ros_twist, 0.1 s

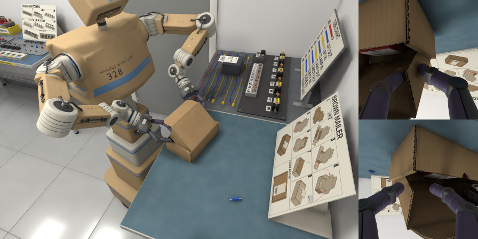R 426 -100 941, 75 40 -53, -47 88 0, 37, tips 0 -29 146, 0 25 147. L 463 91 943, 80 -31 -51, 36 93 0, 0, tips 0 6 145, 0 -8 147. Base. Camera 896 -559 1643, -48 54 -69, 79 60 -8

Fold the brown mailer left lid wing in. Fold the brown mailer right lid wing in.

right_twist: {linear: {x: -0.030, y: -0.138, z: 0.048}, angular: {x: -0.14, y: 0.13, z: 0.55}}
right_gripper: {position: 0.047}
right_thumb: {thumb_x: 0.000, thumb_y: 0.026, thumb_z: 0.005}
right_index: {index_x: 0.000, index_y: 0.000, index_z: 0.000}
left_twist: {linear: {x: -0.001, y: -0.005, z: -0.002}, angular: {x: 0.00, y: 0.00, z: 0.00}}
left_gripper: {position: 0.000}
left_thumb: {thumb_x: 0.000, thumb_y: 0.000, thumb_z: 0.000}
left_index: {index_x: 0.000, index_y: 0.011, index_z: -0.010}
cmd_vel: {linear: {x: 0.000, y: 0.000}, angular: {z: 0.00}}
